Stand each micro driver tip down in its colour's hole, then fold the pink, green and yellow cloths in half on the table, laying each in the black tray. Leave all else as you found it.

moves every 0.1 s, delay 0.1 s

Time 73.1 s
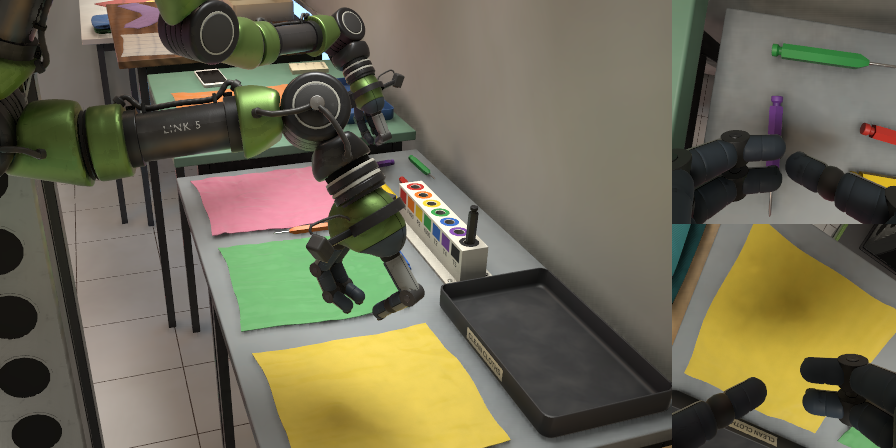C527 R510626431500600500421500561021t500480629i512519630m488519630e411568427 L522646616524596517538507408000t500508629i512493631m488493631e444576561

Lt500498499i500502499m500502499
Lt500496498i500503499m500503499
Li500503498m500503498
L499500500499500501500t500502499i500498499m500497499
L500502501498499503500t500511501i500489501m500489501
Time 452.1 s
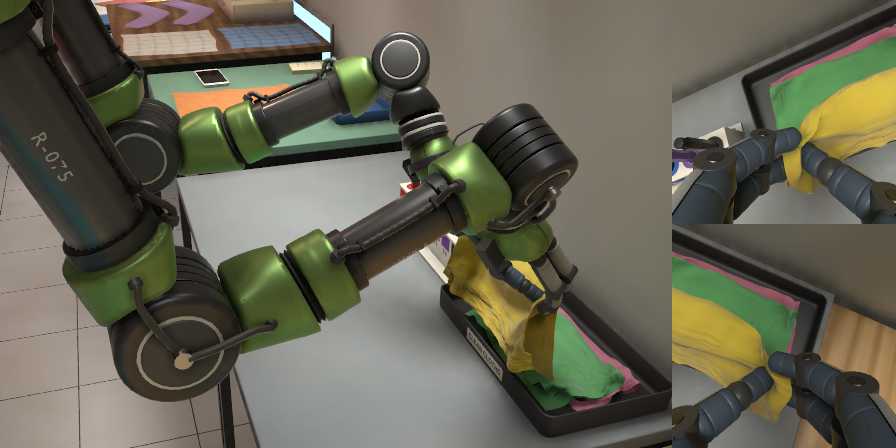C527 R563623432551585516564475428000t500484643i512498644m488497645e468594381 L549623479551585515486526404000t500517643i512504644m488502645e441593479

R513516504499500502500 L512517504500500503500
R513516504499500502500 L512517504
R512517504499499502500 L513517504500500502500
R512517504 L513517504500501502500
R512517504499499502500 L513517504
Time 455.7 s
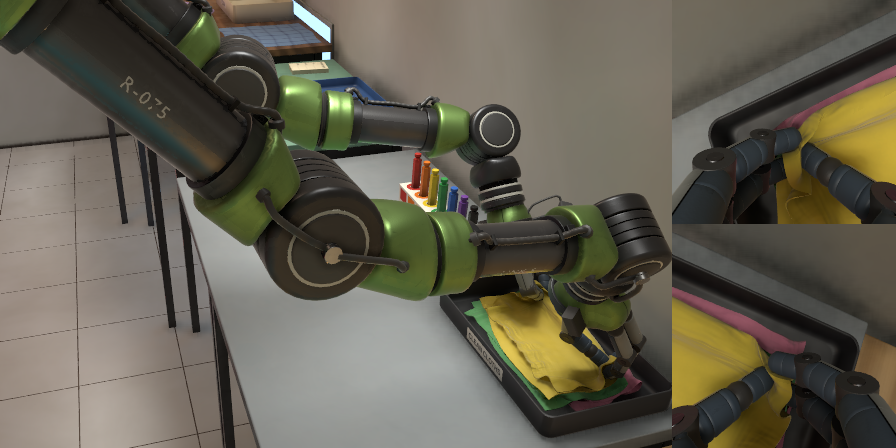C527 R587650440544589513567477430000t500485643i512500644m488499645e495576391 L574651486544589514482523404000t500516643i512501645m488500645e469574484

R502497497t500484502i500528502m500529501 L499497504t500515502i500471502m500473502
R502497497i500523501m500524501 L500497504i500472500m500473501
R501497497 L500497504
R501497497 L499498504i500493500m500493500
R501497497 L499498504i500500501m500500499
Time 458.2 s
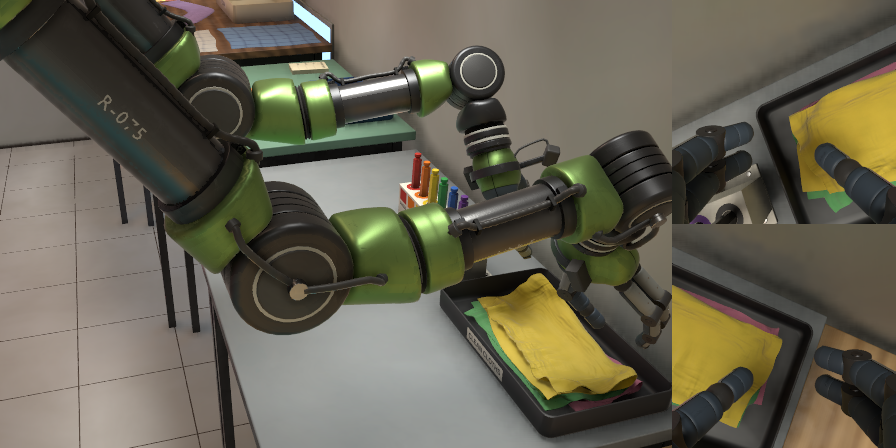C527 R584631434544589513567477430044t500469645i512530646m488530647e489582387 L568632490544589514482523404044t500531645i512470646m488470647e461581485

R495493499t500491500i500509500m500509500 L495493499t500509500i500491500m500492500
R490488498501501499500t500487500i500513500m500513500 L490488497499499499500t500513500i500487500m500487500
R483481495502502498500 L483481495499499497500
R475477493503502497500 L475477493499498496500
R465474490503503496500 L466474490499498496500
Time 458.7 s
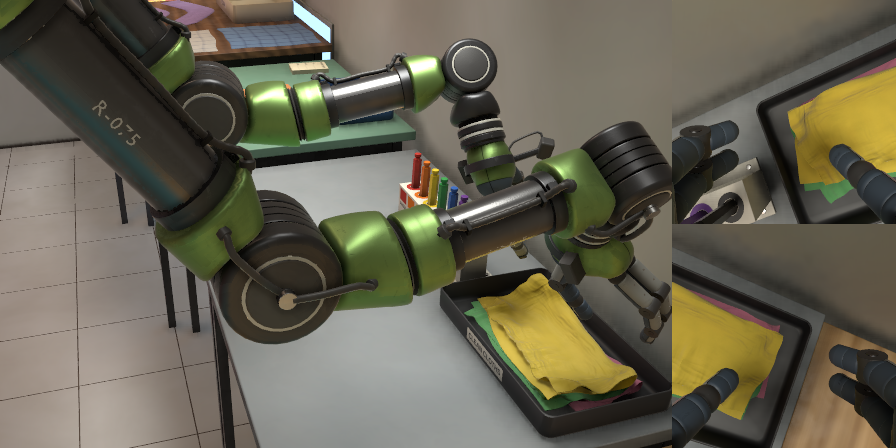C527 R580627432545588514566477428068t500457645i512542647m488542647e484585385 L564627489546588513484523404068t500543645i512458646m488458647e456584484

R458474488503503496500 L458474488500497496500m500499500
R452476486502503497500 L452476486500497496500
R450479486502502497500 L449478486500497496500
R449482485502502497500 L448481486499498496500
R448485485502502497500 L448484485499498497500
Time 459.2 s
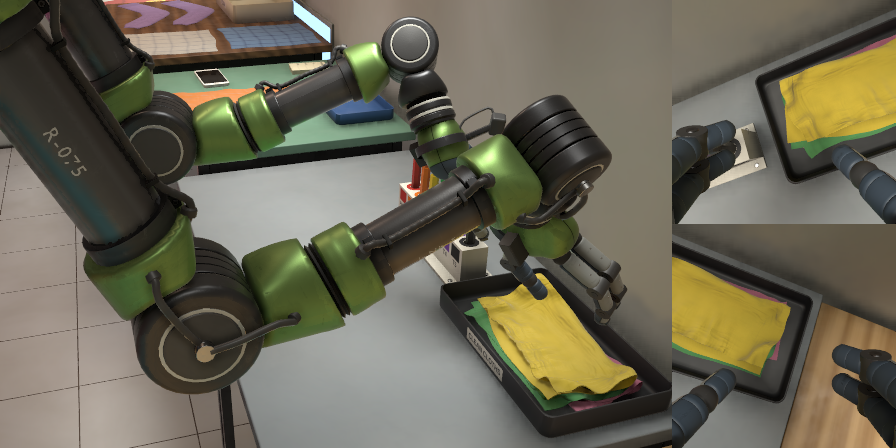C527 R562618427550585515562477425069t500456645i512543646m488542647e467594380 L546618484550585515489523403070t500544645i512457646m488457647e439593480

R448487485502502498500 L447486485500498497500
R447488485502502498500 L446488484500498498500
R447489485502502498500 L446489484500498498500
R447491485 L446490484499499498500
R449492486501501498500 L449492486499499498500
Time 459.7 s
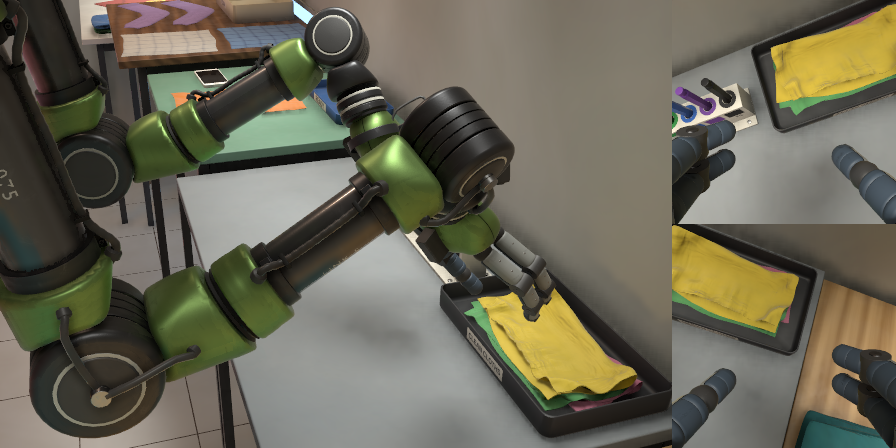C527 R541613421553583516559477423069t500456645i512543646m488542647e448599373 L525613477553583516492523403070t500544645i512457646m488457647e419599477

R454493487501501499500 L453493487500499498500
R462495489501501499500 L462495489500499498500
R471496492501501499500 L471496491
R482498495 L482497495
hold
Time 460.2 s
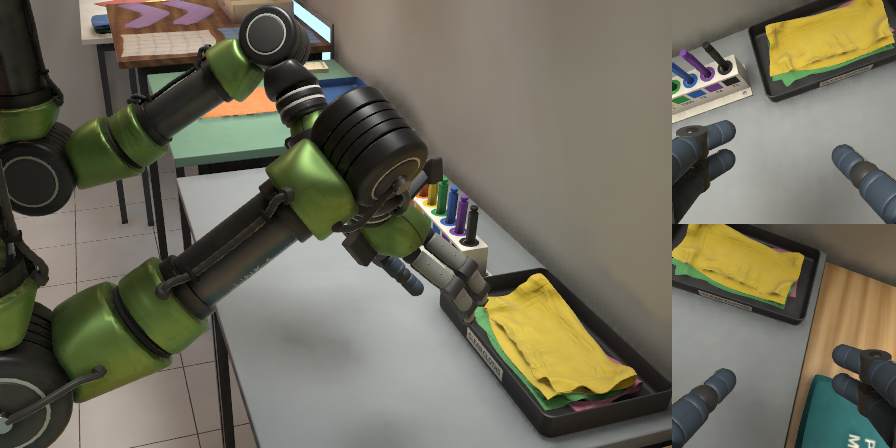C527 R527611417555582516558477422069t500456645i512543646m488542647e434600368 L511611473555582516494523403070t500544645i512457646m488457647e404600475

hold
hold
hold
hold
hold
hold
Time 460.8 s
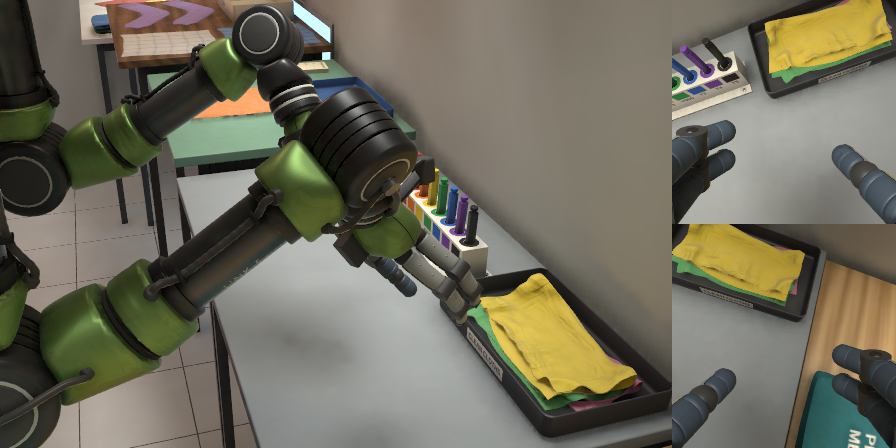C527 R526611417555582516558477422069t500456645i512543646m488542647e433600368 L510611473555582516494523403070t500544645i512457646m488457647e404600475

L499500499
hold
hold
hold
hold
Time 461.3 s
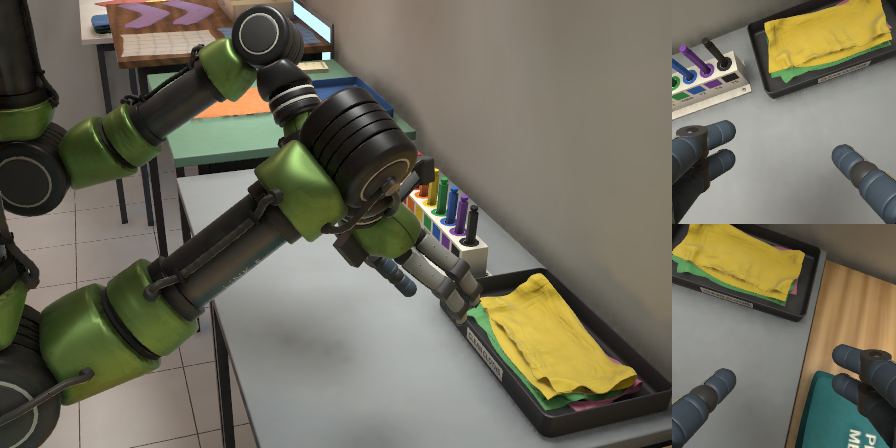C527 R526611417555582516558477422069t500456645i512543646m488542647e433600368 L510611473555582516494523403070t500544645i512457646m488457647e404600475

hold
hold
hold
hold
hold
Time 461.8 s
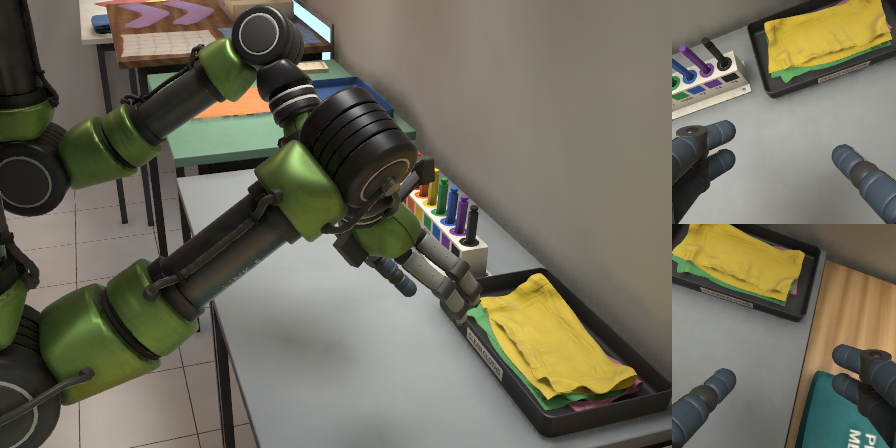C527 R526611417555582516558477422069t500456645i512543646m488542647e433600368 L510611473555582516494523403070t500544645i512457646m488457647e404600475

done
